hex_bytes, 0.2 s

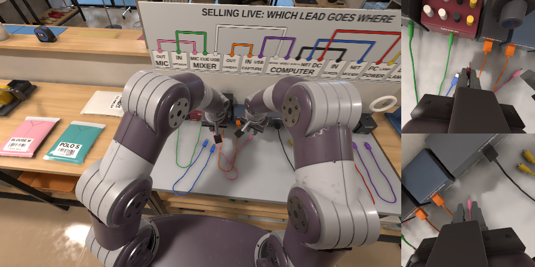R 221 591 480, 20 94 28, 81 0 -58, 21. L 56 579 482, 4 94 34, 99 -1 -10, 9. Base. Camera 653, 0 79 62, 100 0 0

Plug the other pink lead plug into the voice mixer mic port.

7EA7F57F47A87FD8F6C827E27CB7F68197E97EFFFF800800800
